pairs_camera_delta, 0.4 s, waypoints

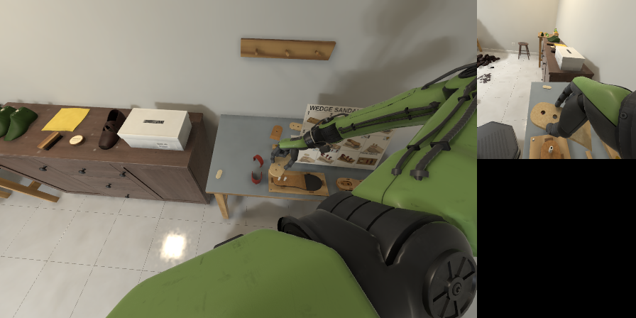R 169 18 652, -22 77 60, -86 -44 25, 25, tips 16 20 124, 15 74 125, 6 45 63, -10 42 56. Base. Head -22 58. Camera 740, 0 -53 -85

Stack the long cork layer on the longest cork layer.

position x=+21 y=-7 z=+37 rotation rx=+4.0 ry=+11.2 rz=+20.0 grip=-15 thumb thumb_x=+0 thumb_y=+10 thumb_z=-2 index index_x=+1 index_y=-10 index_z=-1 middle middle_x=+0 middle_y=+0 middle_z=+0 ring ring_x=+0 ring_y=+0 ring_z=+0 | base forward=+0 left=+0 turn_left=+0.1
